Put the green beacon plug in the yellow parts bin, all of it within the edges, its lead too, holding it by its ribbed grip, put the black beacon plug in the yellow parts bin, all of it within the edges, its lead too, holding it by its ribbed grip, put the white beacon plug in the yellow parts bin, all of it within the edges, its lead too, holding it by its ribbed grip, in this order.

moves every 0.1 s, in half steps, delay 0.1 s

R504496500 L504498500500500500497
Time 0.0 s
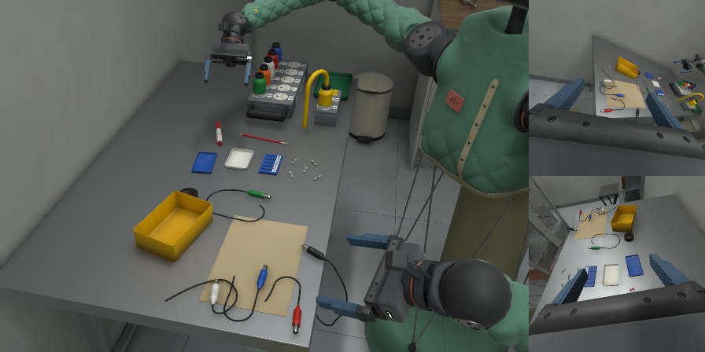C536 R468670600490551415400496509110e563635737 L525649391426538555546470583110e666702385

L500502512
L495508532496500498493
L491518558494498496500
L487526578492498496495
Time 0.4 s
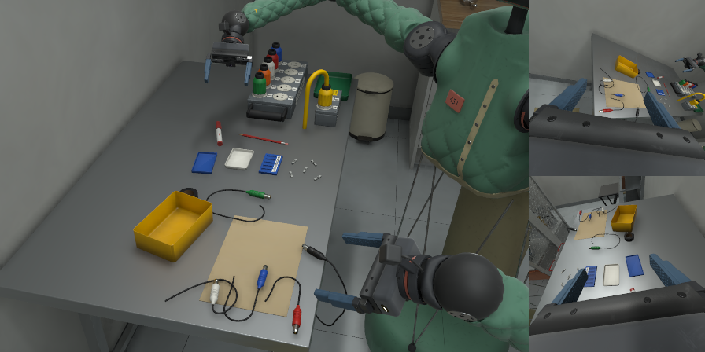C536 R468670600490551415400497509110e563635737 L524651398426541553545472584102e666702385

L483530592492498496500
L482532596492498494494
R502498500 L482534598490498494500e470514512
L482534598490498494495
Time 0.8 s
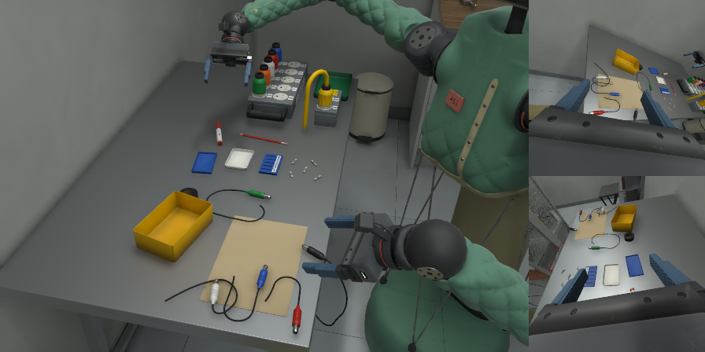C536 R468670600490551415400497509110e563635737 L519659419427547549543476587091e663705387

L482532598490498494500
L482532600490498494494
L482532598490498494500
L482532596492500494495
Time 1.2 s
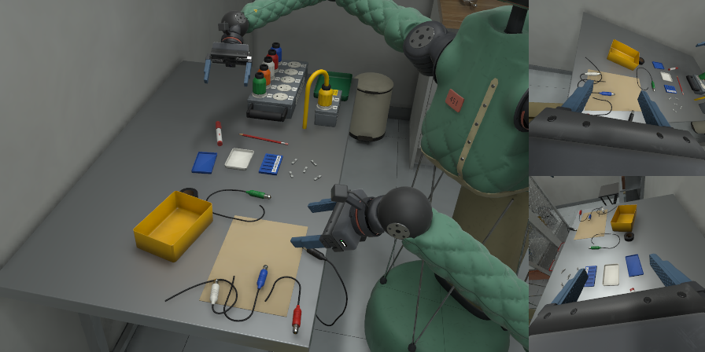C536 R468670600490551415400497509110e563635737 L514667441429555544540481589080e655706389

L482532596492498494500
L482532596490498494494
L484532598490498494500
L482532598490498494495
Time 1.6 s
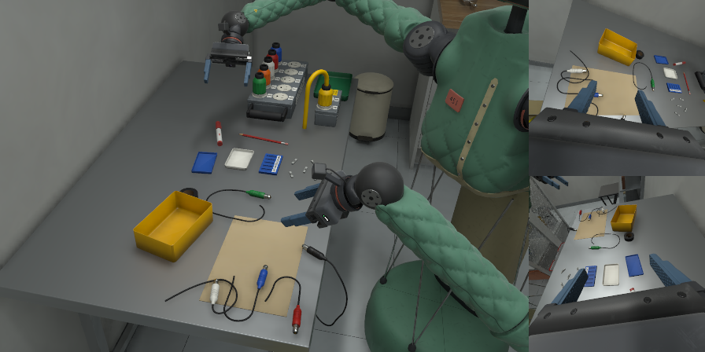C536 R468670600490551415400497509110e563635737 L510675462431561539538485591069e643709393

L482532596490498494500e423520539
L482532598490498494494
L482532600490498494500
L482530598490498494495
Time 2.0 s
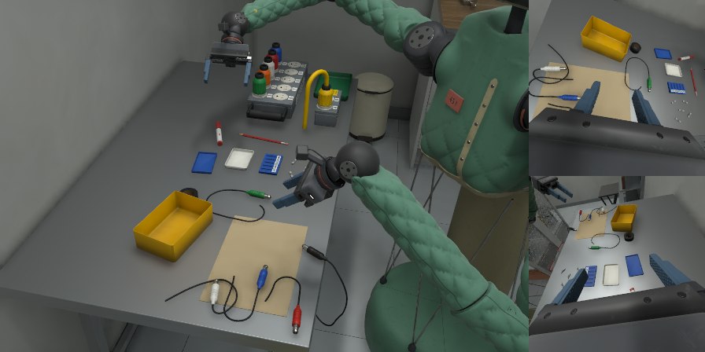C536 R468670600490551415400497509110e563635737 L505682484433567533536490593058e627712401

L482532596490498494500
L482530596490498494495
L482532596492498494500
L484532596492498494495
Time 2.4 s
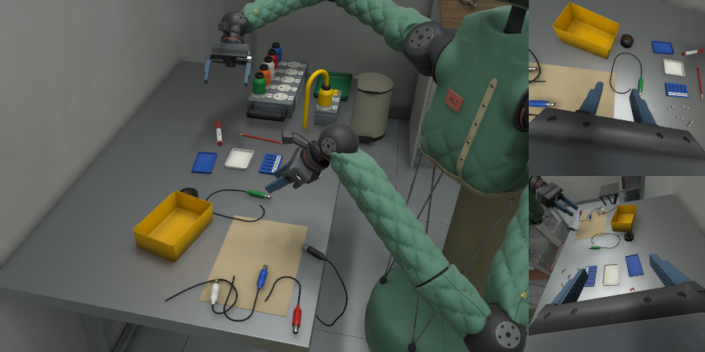C536 R468670601490551415400497509110e563635737 L501690505436572527534495594048e611714412

L482538594492498494500
L481544590492500496500
L481554580494500498500
L481562564496500498500
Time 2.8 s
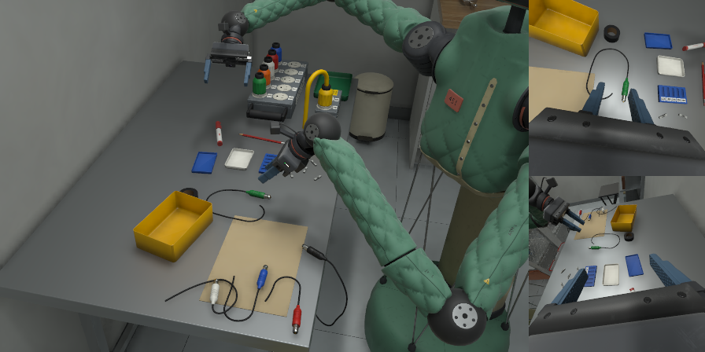C536 R468670601490551415400497509110e563635737 L496700525439576522533499594043e598717425

L485558546
L492540526
L498524514
L500508504
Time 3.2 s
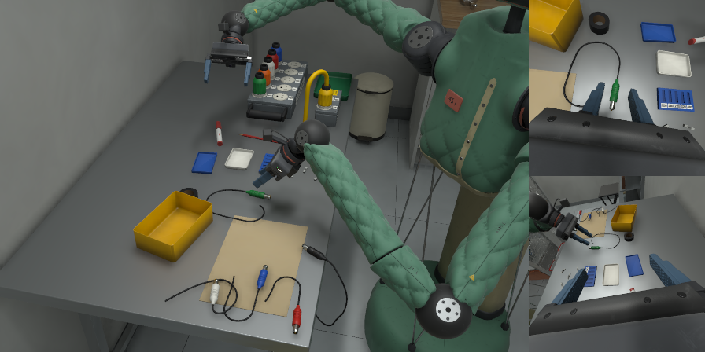C536 R468670600490551415400497509110e563635737 L493710532439576522533500594043e597722430

hold
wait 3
L504496500
L506494498
hold
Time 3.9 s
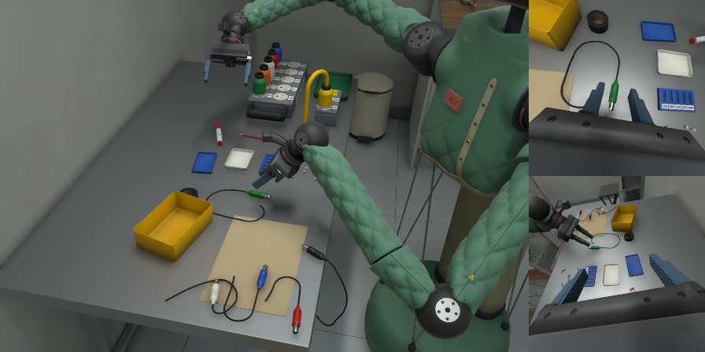C536 R468670600490551415400497509110e563635737 L493711532439576522533500594043e597722430

hold
hold
L496514502
L490532504
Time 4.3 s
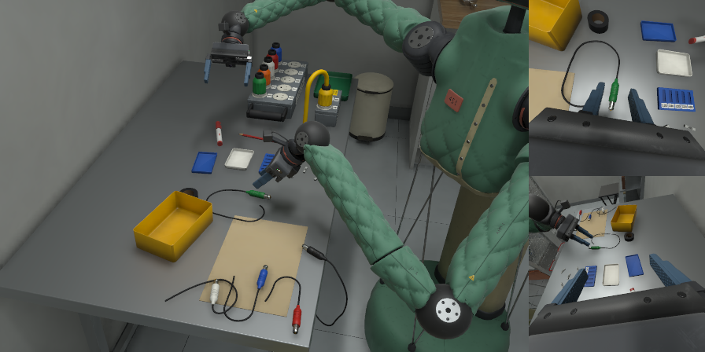C536 R468670600490551415400497509110e563635737 L493712532439576522533500594043e597722431

L490540504
L492536502
L496530500
L498520500
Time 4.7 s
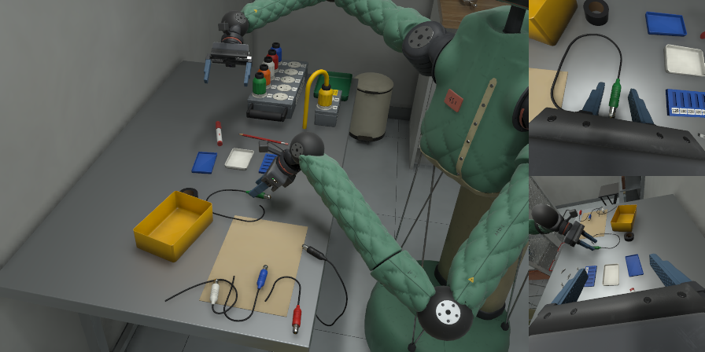C536 R468670600490551415400497509110e563635737 L490720533439576522533500594043e599726432

L500510500
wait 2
L504496500500500500460
L504496500500500500460
L502496500500500500460
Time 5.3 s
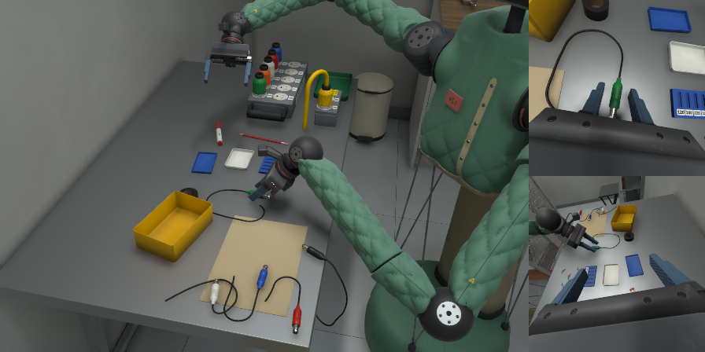C536 R468670601490551415400497509110e563635737 L490722533439577522533500594043e600726432

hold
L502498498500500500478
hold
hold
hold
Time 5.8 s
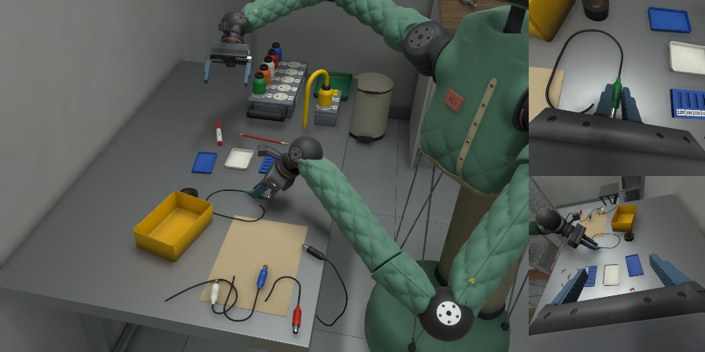C536 R468670600490551415400497509110e563635737 L490722533439577522533500594017e600726432

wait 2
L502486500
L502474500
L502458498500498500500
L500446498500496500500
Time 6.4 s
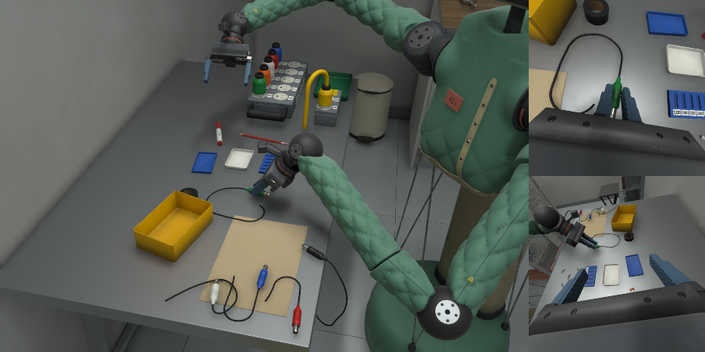C536 R468670600490551415400497509110e563635737 L490717533439577521533500594017e598724432

L498432498500496500500
L496420496500494502500
L494406494500492502500
L492394494500492500500
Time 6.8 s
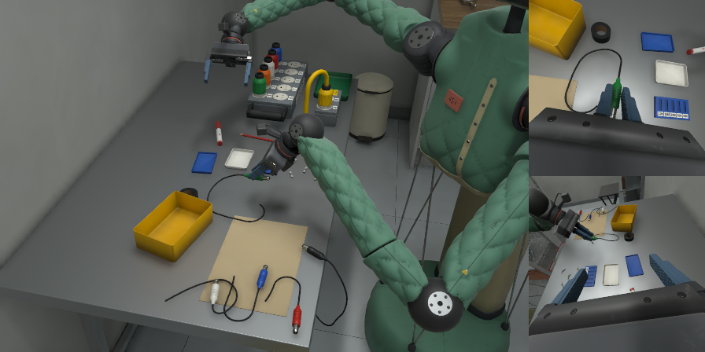C536 R468670600490551415400497509110e563635737 L489701532438576518528500596017e591717433

L490386494500492500500
L490386492500490502500
L490384492500488502500e448440521
L490388492500488500500e450440523
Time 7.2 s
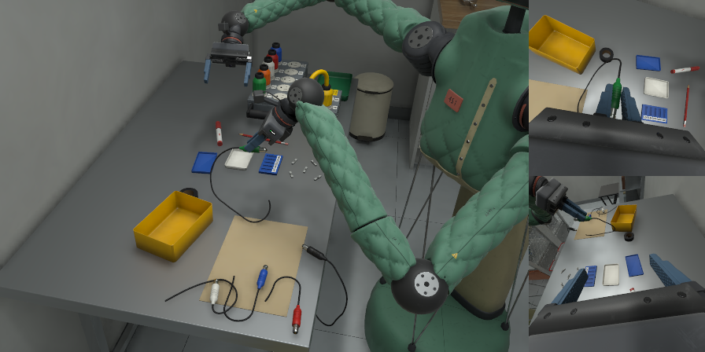C536 R468670600490551415400497509110e563635737 L486677530437576514521500598017e580703435

L488386494500490502500e452424517
L486390492498490502500e460394493
L482392488500488502500e462392497
L476394484500486502500e466406505
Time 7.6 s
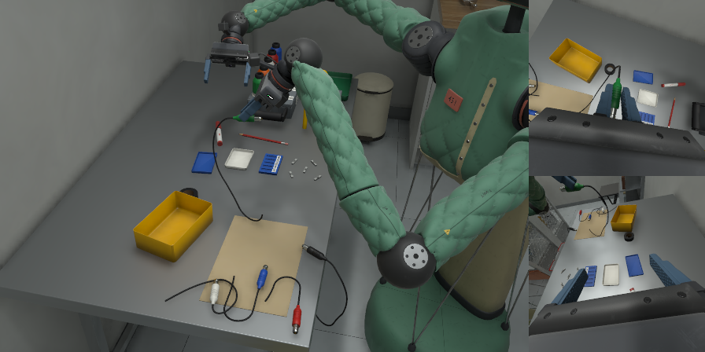C536 R468670600490551415400497509110e563635737 L482652529435576508513501599017e571682435

L466404481500486502500e474396500
L454406477500484502500e476394504
L444418471500482502500
L438434469500480502500
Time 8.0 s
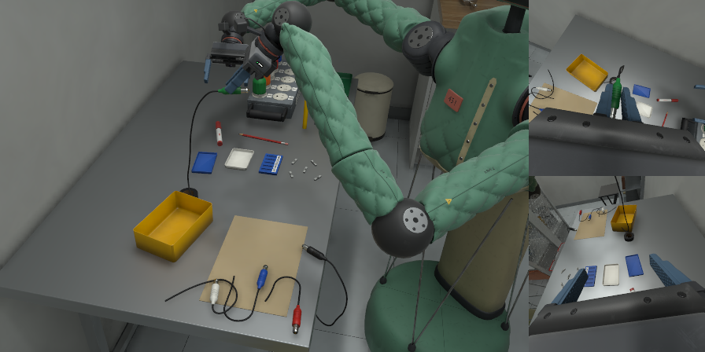C536 R468670601490551415400497509110e563635737 L472634524434575500501501600017e566661436

L437448467500482504500
L440462469500484504500
L450474471500486502500
L456482475500486502500
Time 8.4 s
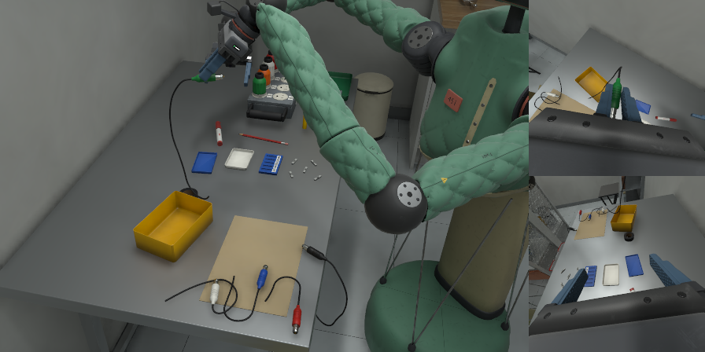C536 R468670600490551415400497509110e563635737 L458625517434575492488501599017e562652440

L468490483500490504500
L478496490500494502500
L490498492
hold
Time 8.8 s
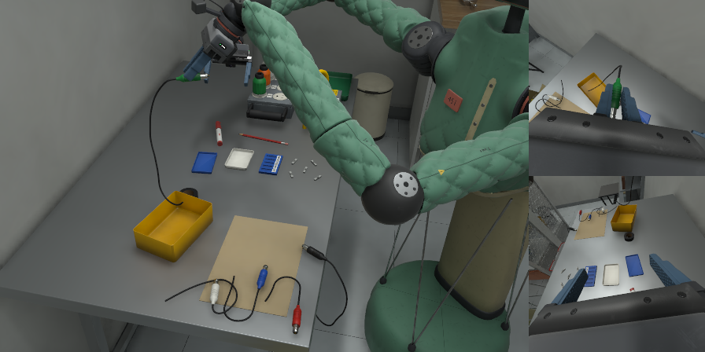C536 R468670601490551415400497509110e563635737 L452624515434574488483500599017e561650442

hold
hold
hold
hold
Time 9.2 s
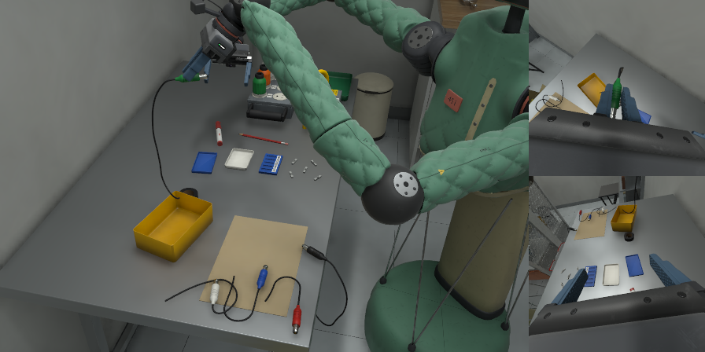C536 R468670601490551415400497509110e563635737 L452624515434574488483500599017e561650442

L504498500
hold
L504496500
hold
